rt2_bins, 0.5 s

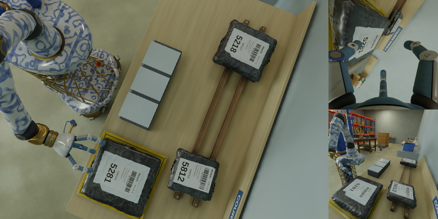R 460 -355 1005, 92 -3 -40, 40 -1 92, 104, tips 0 -61 147, 51 30 147, -52 30 147. Base. Camera 679 -213 1962, -3 12 -99, 93 36 1

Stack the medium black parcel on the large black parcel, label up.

0 167 214 131 128 126 127 67 128 128 128 128 128 128 128 128 128 128 128 128
